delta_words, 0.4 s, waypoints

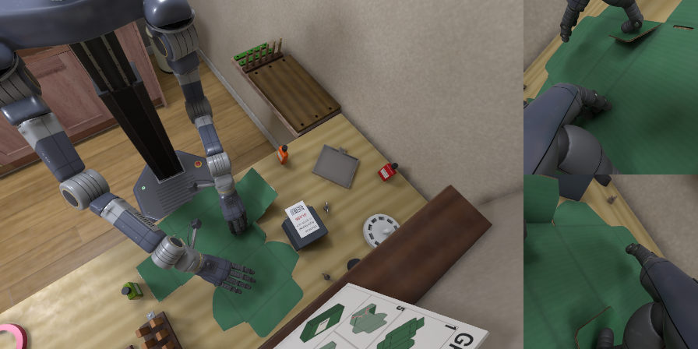R -55 927 80, 15 99 -4, 95 -15 -27, 96, tips 16 21 106, 27 143 96, 4 153 102, -18 145 97, -38 123 85. L -48 940 258, 2 100 -3, -37 4 93, 96, tips 15 14 122, 21 -101 126, 4 -108 123, -12 -104 122, -28 -102 104. Base. Camera 953, 7 90 42, 100 -7 0

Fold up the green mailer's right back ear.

R right 8 down 26 away 6 cw 2 tipleft 3t500501500i500500501m500500501r500500500 L left 4 down 24 away 6 tipaway 2 tipleft 1 close 7t500494503i500499500m500505502r500500500l500498500 B500500500
